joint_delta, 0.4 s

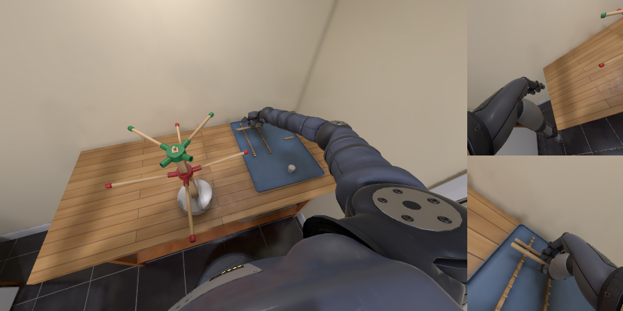R joints 61 43 -79 52 51 -28 37, 717 -421 54, 16 -2 -99, 97 -16 16, 5, tips 13 36 125, 21 56 125, 4 56 124, -10 40 66, -22 39 60. L joints 75 106 -51 127 93 -73 26, 380 419 394, 0 0 -100, -100 0 0, 96, tips 15 12 123, 21 -106 124, 4 -106 125, -13 -107 122, -28 -104 102. Torso joints 762. Base. Camera 119 -32 667, 56 -26 -78, -42 -91 0

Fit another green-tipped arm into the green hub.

R531578466635489513453495t500511497i500497499m500497499r500500500l501500499 L500500500500501500500500 B500500500
